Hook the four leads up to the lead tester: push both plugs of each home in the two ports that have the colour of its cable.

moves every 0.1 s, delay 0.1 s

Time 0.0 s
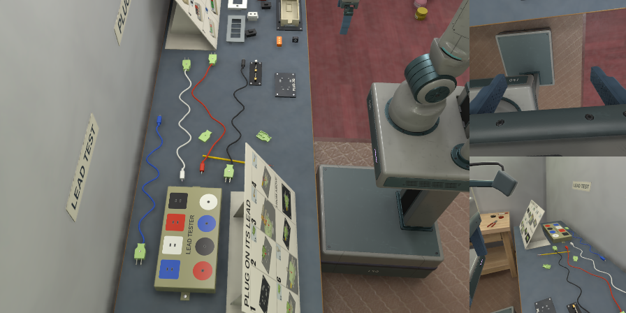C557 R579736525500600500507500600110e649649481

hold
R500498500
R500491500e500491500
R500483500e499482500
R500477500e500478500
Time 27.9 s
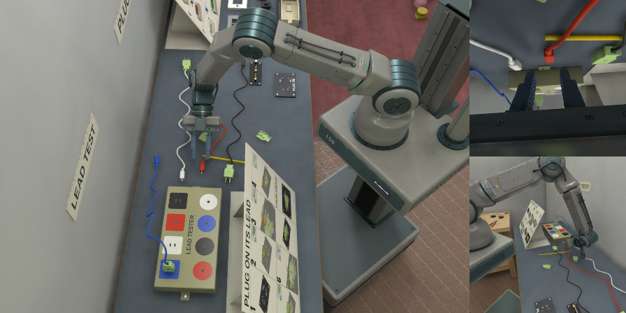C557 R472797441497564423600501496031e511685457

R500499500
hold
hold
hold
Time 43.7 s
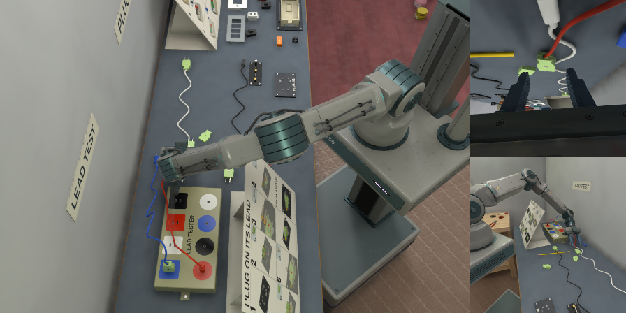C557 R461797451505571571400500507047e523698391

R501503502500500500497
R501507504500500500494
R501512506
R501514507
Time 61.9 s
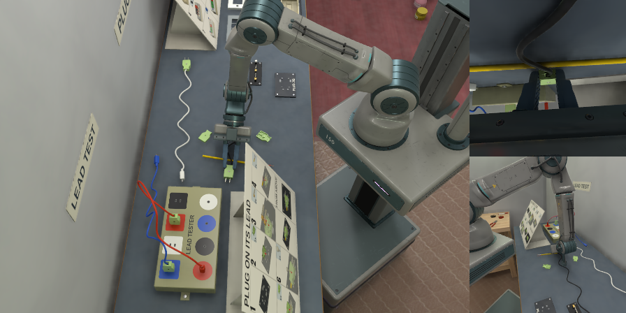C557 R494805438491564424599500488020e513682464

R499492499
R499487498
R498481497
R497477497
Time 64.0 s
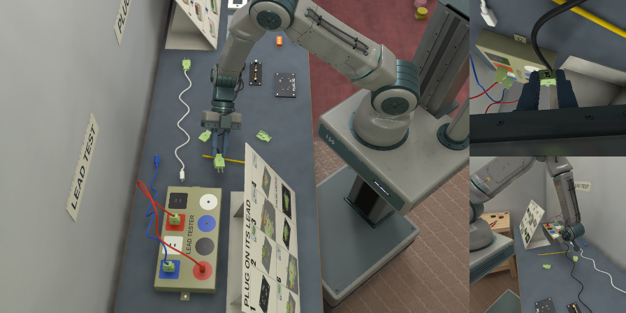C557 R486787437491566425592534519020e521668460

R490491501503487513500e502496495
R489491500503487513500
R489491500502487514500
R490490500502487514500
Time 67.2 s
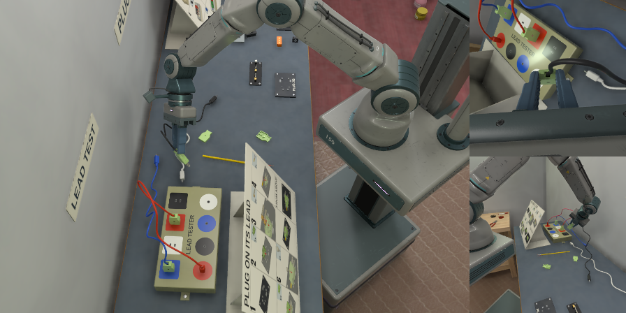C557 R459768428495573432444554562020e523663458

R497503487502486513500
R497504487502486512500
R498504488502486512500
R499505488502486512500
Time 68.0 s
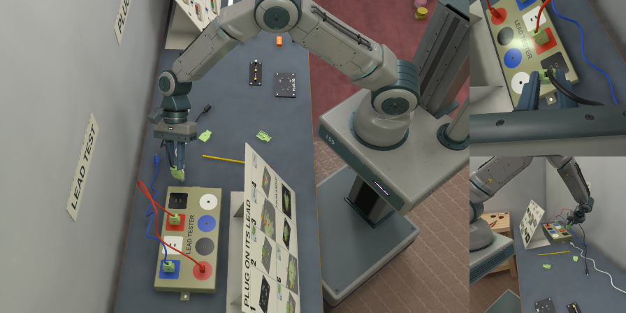C557 R457772417497575434408524532020e521666456

R500510488502486512500e495506495
R500513486501487511500
R500516486501490509500
R500516487501493506500
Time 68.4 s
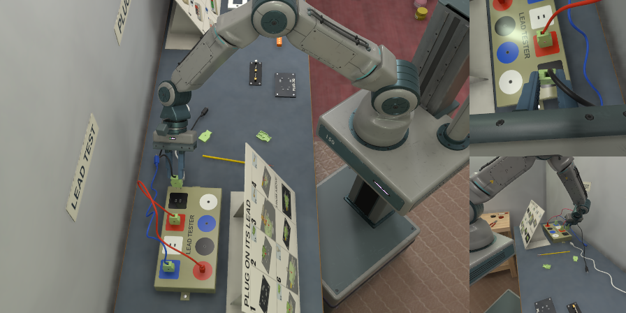C557 R457776412497576435401506512020e520668455

R500513490501496503500
R500509493
R500505497
hold
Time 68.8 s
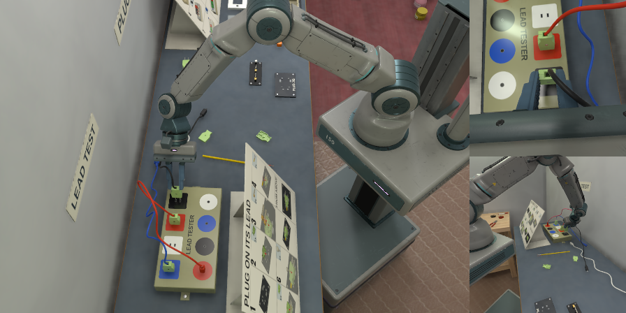C557 R457782407497577436400501505020e517672454

hold
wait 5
R500501500501499501500
R500503499502498502500
R500505499502498502500
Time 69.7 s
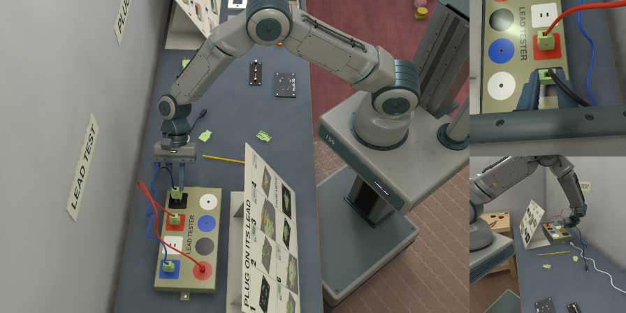C557 R457783407497577436400500504020e517672453

R500506499
R500506500
R500506500
R500505500
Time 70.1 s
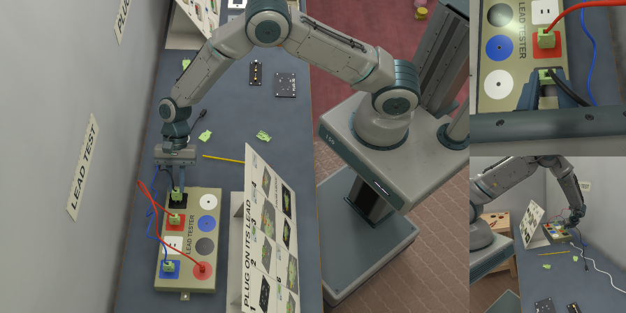C557 R457785407497578438400498503020e516673453

hold
hold
R500507500
R500511500
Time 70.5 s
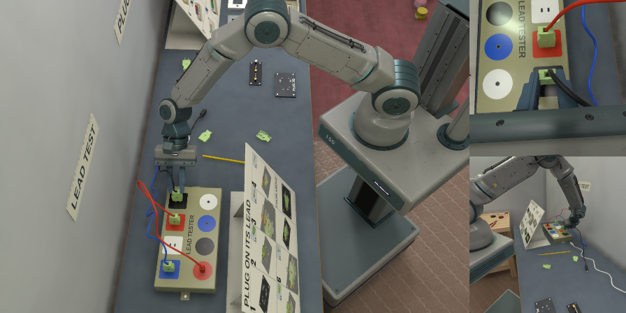C557 R457786407497578437400498503020e516674453

R500513500501500500500
R500513500502500500500
R500515499503500500500
R499518499504501499500
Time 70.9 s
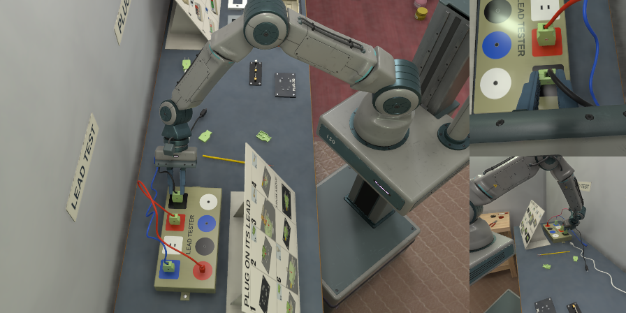C557 R457787407497578437400498502020e515676454

R499519499
R500518499504500500500
hold
R500516499503500500500
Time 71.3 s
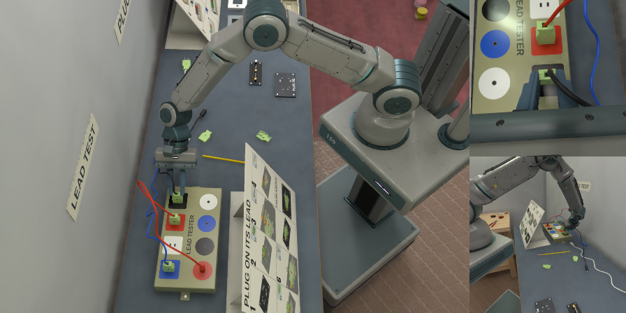C557 R457788407497579438400498503020e514676453

R500511500502500500500
R500505500501500500500
R500502501500500500500
R500499501499500500500
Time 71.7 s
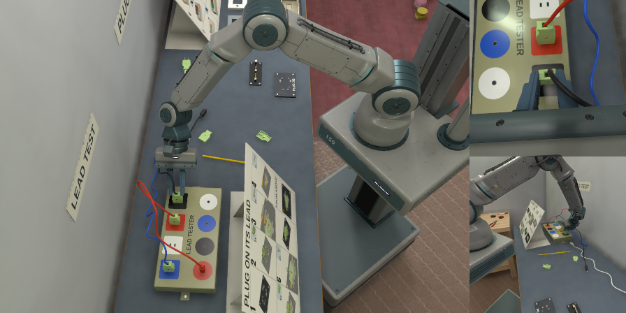C557 R457788407497578438400498503020e515676453

R500498501
hold
R500498501
hold
R500498501499500500519
hold
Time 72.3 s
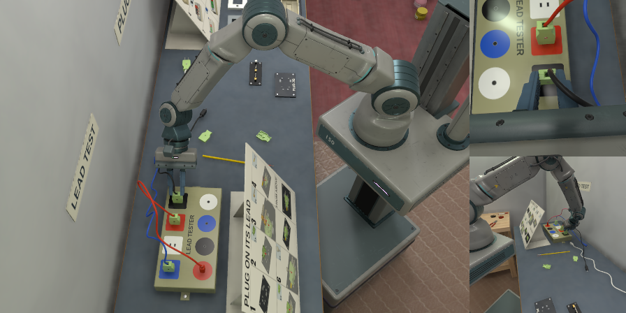C557 R457788407497578438400498503020e515676454

hold
hold
hold
hold
hold
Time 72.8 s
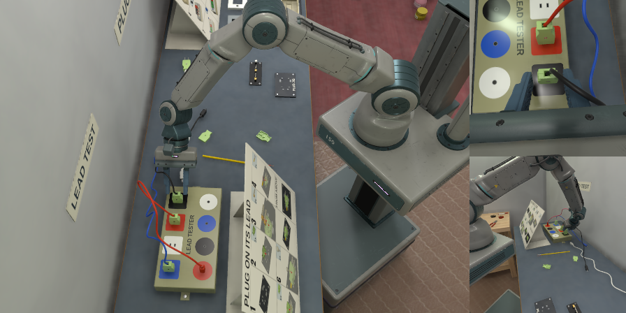C557 R457788407497578437400498503039e515676454

hold
R500500499
R500501499
hold
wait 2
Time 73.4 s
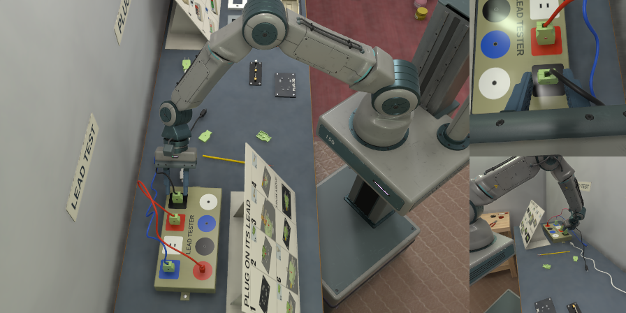C557 R457788407497578437400498503039e515676454

R501497502
R501492506501500500500
R500484512
R500476518
R501471523501500499500
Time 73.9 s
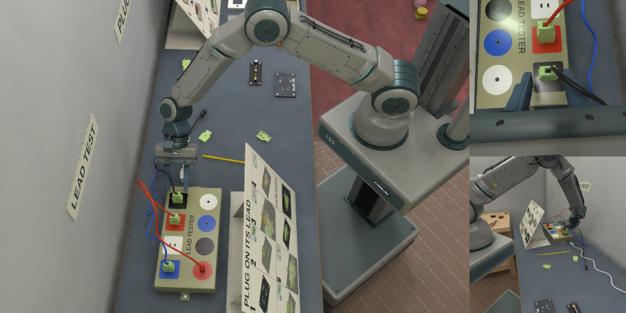C557 R457785409497578438400498503039e517673455

R502470527503501499500
R503476529506502498500e514479496
R504483531510502497500
R504491532514503497500
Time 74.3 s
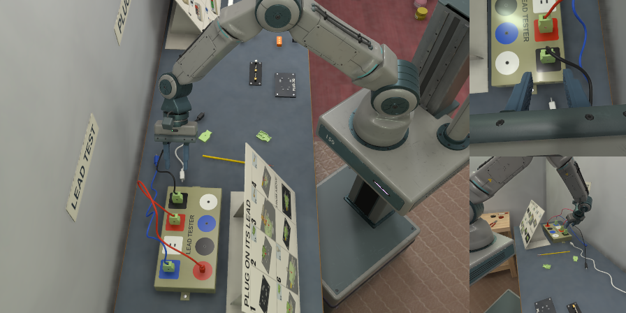C557 R458773421497581442400500505039e523664456

R505497533516504496500
R506501534517504496500
R505504535518505496500
R506505536519505495500
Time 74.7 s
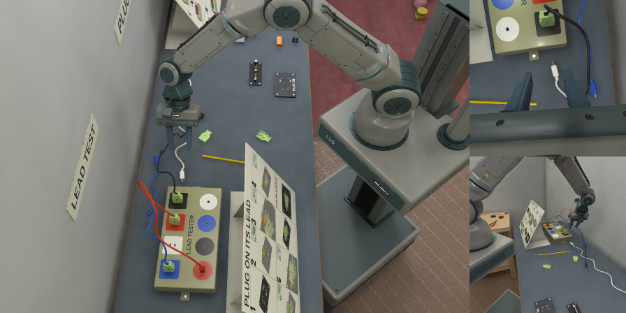C557 R460771435499592461401503510039e526659450

R506506535518504495500
R506506535518504496500
R506507535518505496493
R507508535518505495500
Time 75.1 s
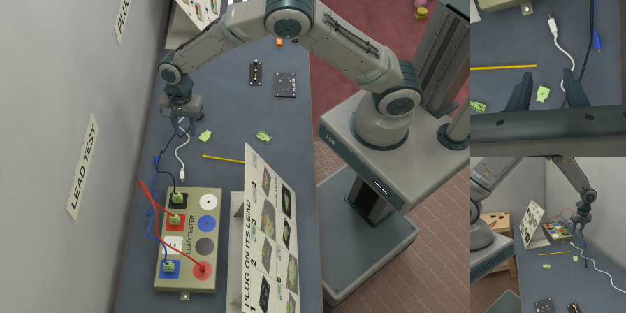C557 R463773450504599487402506519039e526658442

R506510534518504495500
R506511534519504496500
R506511533519504496500e490519475
R506512532518504496500e488523475
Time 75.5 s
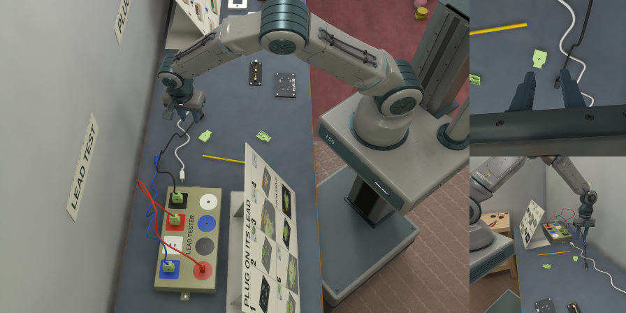C557 R466777466510599513404506527032e523663434

R506514531518505496500
R506517530518505496500
R505519528518504496500
R505521525517504496500
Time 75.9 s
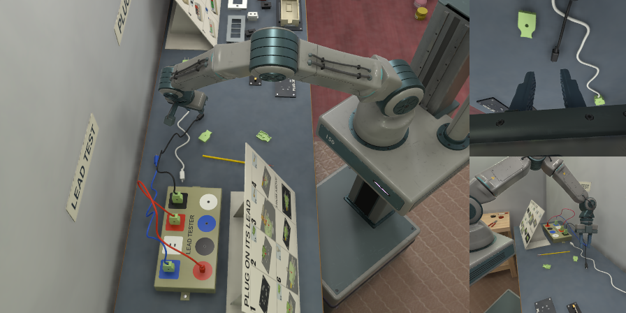C557 R468783479518591538407504535032e518674424

R505522522516504496500
R504521517513503497500
R502519512510502498500
R502514507506502499500
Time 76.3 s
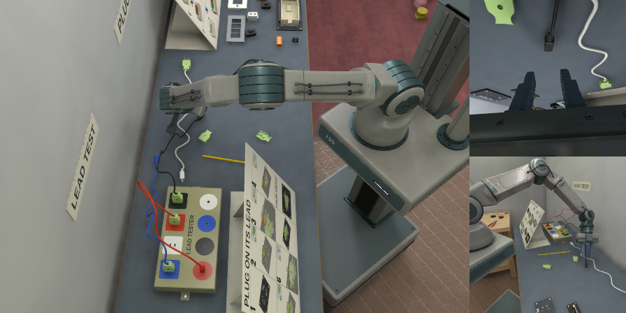C557 R470792489526579556409501541032e512690417

R501510504
hold
hold
hold
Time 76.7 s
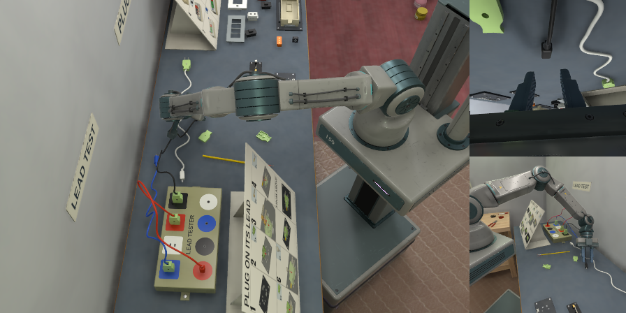C557 R471796491528575560410499543032e511697417

R499501498503502498500
R497502496505504496500
R496503493507507495500
R496504493509508495496
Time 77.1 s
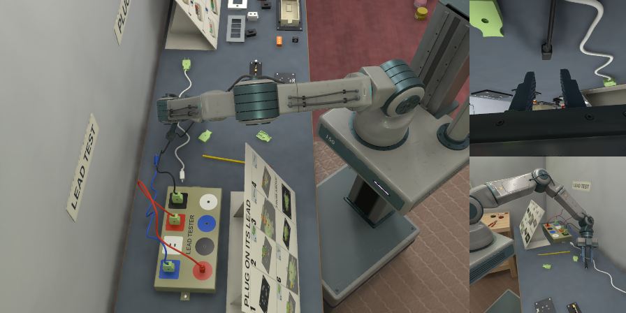C557 R470797490531572561411500545032e510700416

R499509498507506496500
R502514503504503498500
R504515506501502499500
R503514504
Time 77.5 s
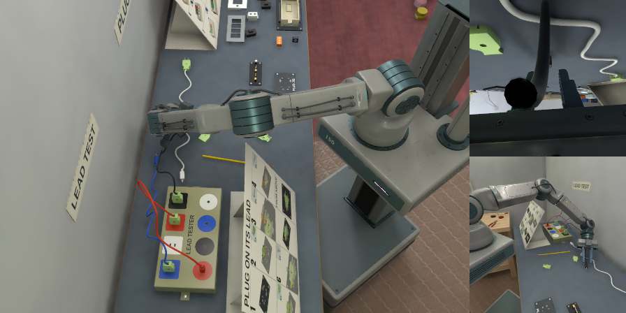C557 R469800489541564565415500553028e508711416

R501511502500500500500
R500507500500499500497
R500504500
hold
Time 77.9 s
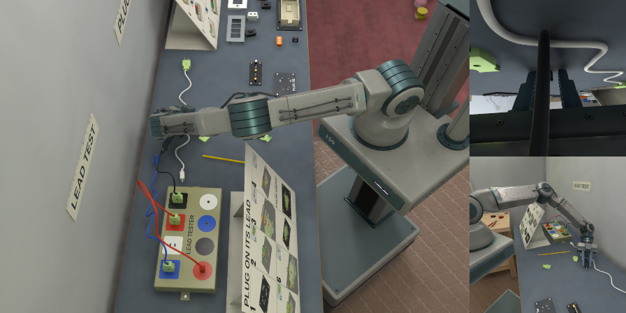C557 R470805490542564565416501554025e507715417

R500502500500500500475
hold
hold
hold
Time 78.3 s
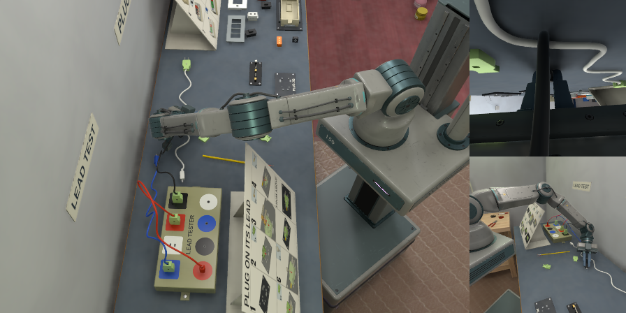C557 R470805490541563565415500553013e507715417

R501501499
hold
R501499499498500500500
R500493498496500501500
R499486497493499502500
R500481495490497503500e504468500
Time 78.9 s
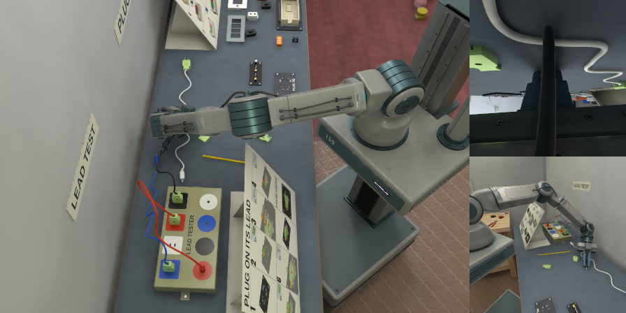C557 R470804490541565564415501553013e507713417

R500480494489497504500e506464501
R500483495492498503500
R499489497494499502500
hold
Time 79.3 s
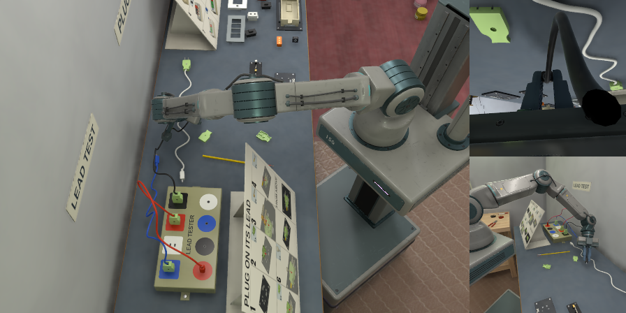C557 R470796488535575555413504549013e509699418

hold
hold
R500499500
hold
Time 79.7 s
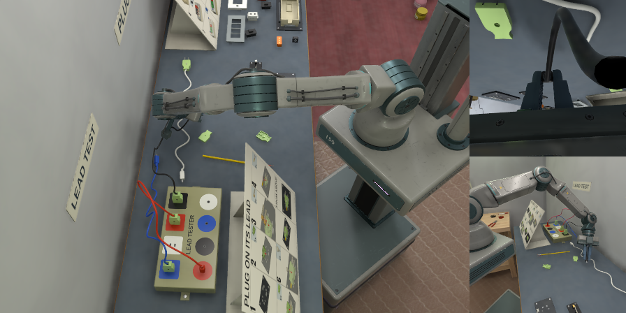C557 R470795487534577553413505549013e510697419

hold
R501499500
hold
hold
hold
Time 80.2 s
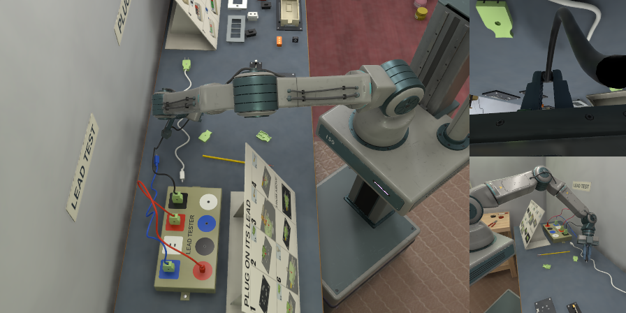C557 R470795487534577553413505549013e510697419

R501495499499499500500
R502488496497499501500
R504476492494498502500
R506466487492497502500
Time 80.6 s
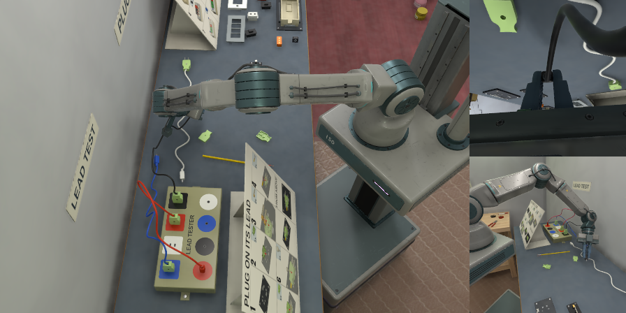C557 R471791486533579552412506548013e511693419

R508457482489497503500
R509454476488497503500
R509454471488497504500
R509456466488496503500
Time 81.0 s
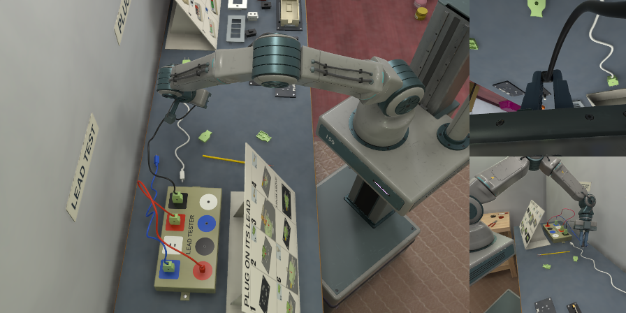C557 R474773477527588540410508542013e520672421

R509459462487496503500e533459502
R509463459487496503500
R508469454487497503500
R506473450488497504500
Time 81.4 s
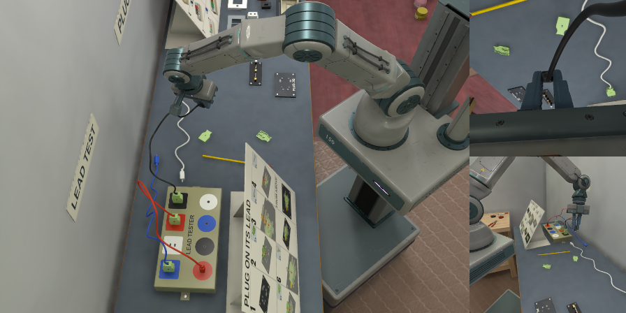C557 R478756460519595524407510535013e534654422

R505478448488496504500
R506483445487496503500
R505489443487496503500
R503494443487496504500
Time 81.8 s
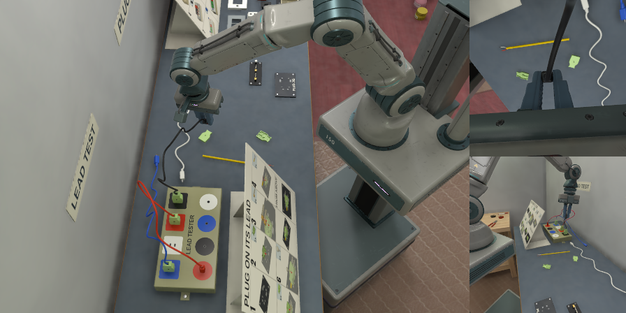C557 R480748437513599507404511528013e546644422

R503500442487496504500
R502505442487497503500e505499493
R501512444488497503500
R500518445488496504500
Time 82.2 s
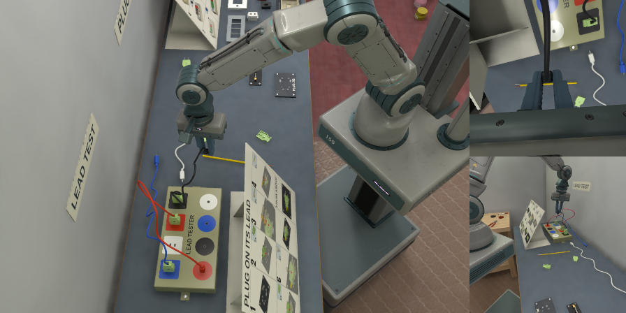C557 R481748412508599489403510521013e550642421

R500524448487496504500
R499528452487496504500
R497534456487497504500
R496539460487497504500
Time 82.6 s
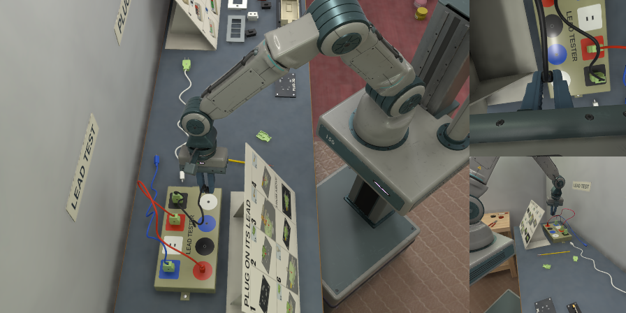C557 R481759390503596472401507513013e546645418

R496542467488496504500
R496542473488497504500
R496541479490498504500e470527508
R496538485492498503500
